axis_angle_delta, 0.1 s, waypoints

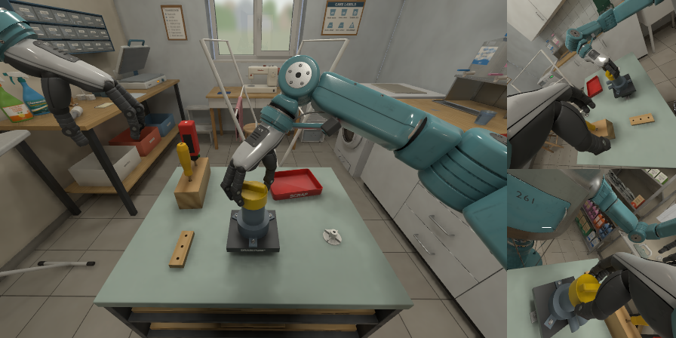R 477 1 1029, 1 1 -100, -54 84 0, 51, tips 15 13 125, 23 80 126, 5 78 125. L 491 253 1152, 0 0 -100, -42 91 0, 64, tips 15 -7 125, 24 -86 126, 6 -86 125. Base. Head 0 35. Camera 197 0 1284, 82 0 -57, 0 -100 0

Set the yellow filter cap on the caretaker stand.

right position: -0.3 0.0 -0.1; rotation: -0.01 0.01 1.00 39.0; gripper: 3.7; thumb: 0.5 4.0 -1.1; index: -0.2 -2.1 -0.4; middle: 0.1 -2.0 -0.6
left position: 0.0 0.0 0.0; rotation: -0.48 -0.24 0.84 0.6; gripper: 6.4; thumb: 0.0 -0.1 0.0; index: 0.0 0.0 0.0; middle: 0.0 0.0 0.0
base: 0.0 0.0 0.0
head: -0.1 0.3
